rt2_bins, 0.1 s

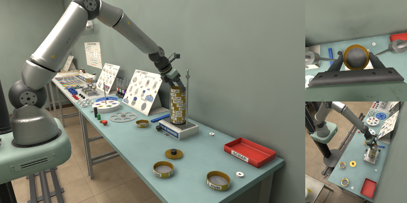R 712 -1 254, 58 -3 -82, -5 -100 -1, 79. Base. Camera 44 -810 500, 51 81 -29, 84 -54 -3

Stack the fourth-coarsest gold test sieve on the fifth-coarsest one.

0 128 128 128 128 128 128 95 128 128 128
